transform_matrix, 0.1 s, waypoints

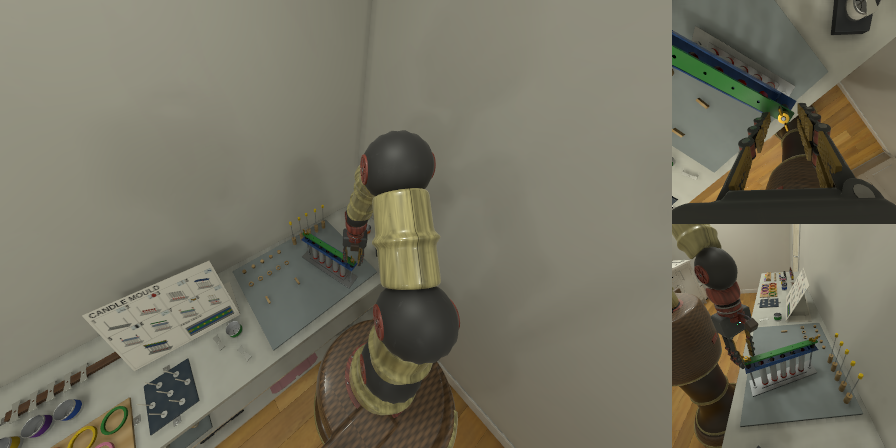R 409 -228 221, 0 0 -100, -65 -76 0, 45. Base. Camera 39 142 1057, 52 -39 -76, -60 -80 0
matrix: 0.764 -0.645 -0.004 0.409 -0.645 -0.764 -0.002 -0.228 -0.001 0.004 -1.000 0.221; gripper: 0.045
base: 0.000 0.000 0.000

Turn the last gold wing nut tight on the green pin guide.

matrix: 0.750 -0.661 -0.005 0.409 -0.661 -0.750 -0.003 -0.228 -0.002 0.005 -1.000 0.220; gripper: 0.010
